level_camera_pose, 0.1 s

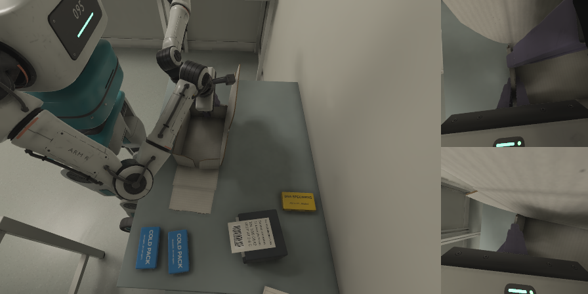R -14 612 586, 20 87 45, -6 47 -88, 0. L -51 676 598, 42 91 -5, -12 0 -99, 9. Base. Camera 703, 0 84 54, 100 0 0
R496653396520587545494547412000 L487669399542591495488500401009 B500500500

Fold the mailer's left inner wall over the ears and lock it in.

R496661395519590540492542409000 L487669399542591495488500401006
